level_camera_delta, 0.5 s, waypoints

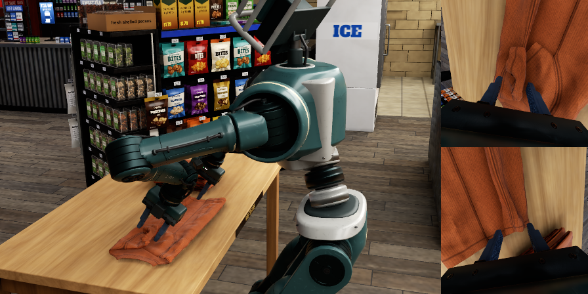R -108 648 1637, -51 85 15, -79 -53 30, 50. L -214 647 1343, -51 84 17, 78 54 -32, 50. Base. Camera 688, -1 29 96, 100 2 0

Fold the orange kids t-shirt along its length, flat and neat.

R501493500498501498500 L502492500500498497500 B500500500
